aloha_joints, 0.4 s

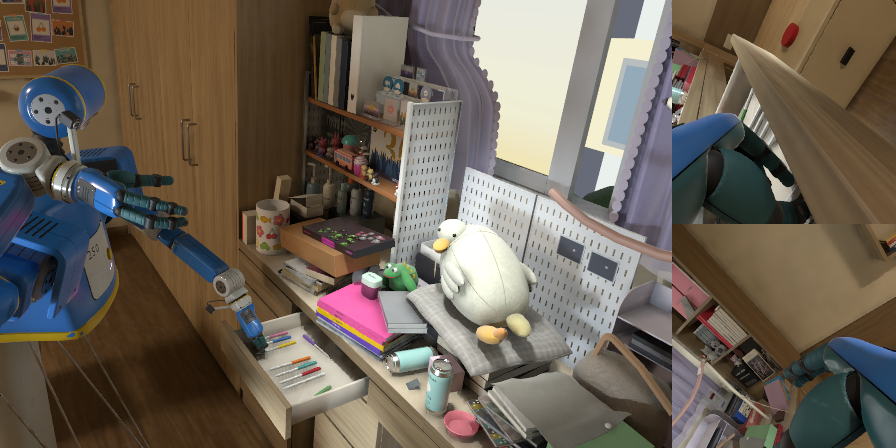R joints -19 90 86 144 75 -94 147, 364 -345 724, 93 34 -17, 32 -94 -12, 96, tips 15 -12 123, 21 106 124, 4 106 125. L joints 10 54 -44 100 47 -30 -31, 483 236 19, 30 16 -94, -46 89 0, 8, tips 15 -30 124, 16 -63 125, 6 -44 74. Torso joints 608. Base. Camera 523 -1159 1034, 11 91 -39, 99 -9 6
[0.172, 0.947, -0.765, 1.754, 0.822, -0.516, -0.545, 0.09, 0.015, -0.030, 0.124, 0.016, -0.063, 0.125, 0.006, -0.044, 0.074, -0.324, 1.564, 1.501, 2.512, 1.313, -1.640, 2.567, 1.00, 0.015, -0.012, 0.123, 0.021, 0.106, 0.124, 0.004, 0.106, 0.125, 0.608, 0.000, 0.000, 0.000]

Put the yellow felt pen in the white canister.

[0.172, 0.947, -0.764, 1.754, 0.821, -0.516, -0.544, 0.00, 0.015, -0.036, 0.124, 0.016, -0.056, 0.125, 0.006, -0.043, 0.074, -0.324, 1.563, 1.501, 2.512, 1.313, -1.640, 2.567, 1.00, 0.015, -0.012, 0.123, 0.021, 0.106, 0.124, 0.004, 0.106, 0.125, 0.608, 0.000, 0.000, 0.000]
